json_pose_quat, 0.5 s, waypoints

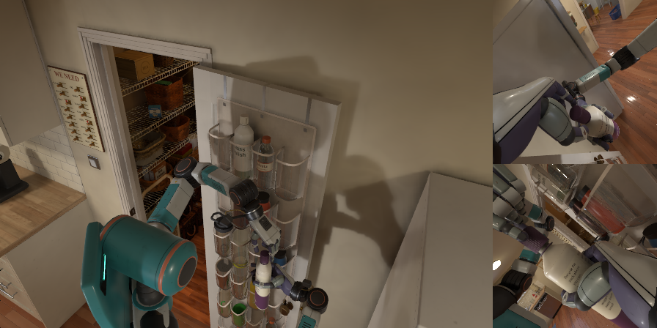R 362 93 1442, -98 20 3, 20 98 0, 45, tips 15 16 121, 21 87 123, 4 66 123, -13 71 119, -29 91 104. L 386 85 1551, 0 0 -100, -55 84 0, 26, tips 15 -16 122, 15 -78 123, 6 -37 86, -9 -31 78, -19 -32 70. Camera 88 -592 2395, 26 79 -55, 95 -30 2
{"right": {"position": [0.362, 0.093, 1.442], "rotation": [0.712, -0.071, -0.694, -0.073], "gripper": 0.045, "thumb": [0.015, 0.016, 0.121], "index": [0.021, 0.087, 0.123], "middle": [0.004, 0.066, 0.123], "ring": [-0.013, 0.071, 0.119], "little": [-0.029, 0.091, 0.104]}, "left": {"position": [0.386, 0.085, 1.551], "rotation": [0.001, 0.287, -0.958, 0.001], "gripper": 0.026, "thumb": [0.015, -0.016, 0.122], "index": [0.015, -0.078, 0.123], "middle": [0.006, -0.037, 0.086], "ring": [-0.009, -0.031, 0.078], "little": [-0.019, -0.032, 0.070]}}

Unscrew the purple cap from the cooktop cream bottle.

{"right": {"rotation": [0.712, -0.071, -0.694, -0.074], "gripper": 0.030, "thumb": [0.016, 0.044, 0.115], "index": [0.020, 0.065, 0.123], "middle": [0.005, 0.054, 0.118], "ring": [-0.012, 0.067, 0.119], "little": [-0.028, 0.091, 0.104]}, "left": {"position": [0.386, 0.086, 1.551], "rotation": [0.001, 0.286, -0.958, 0.001], "gripper": 0.018, "thumb": [0.015, -0.022, 0.122], "index": [0.014, -0.075, 0.123], "middle": [0.006, -0.036, 0.087], "little": [-0.018, -0.032, 0.071]}}
